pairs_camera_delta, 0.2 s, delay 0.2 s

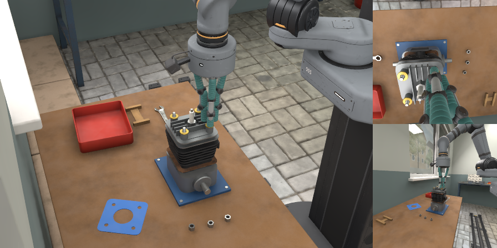R 54 -14 1095, 1 79 61, 89 28 -37, 12. Base. Camera 852, 0 -80 -61

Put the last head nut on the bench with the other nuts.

position x=+0 y=+0 z=+0 rotation rx=-0.6 ry=-30.1 rz=-22.9 grip=-12
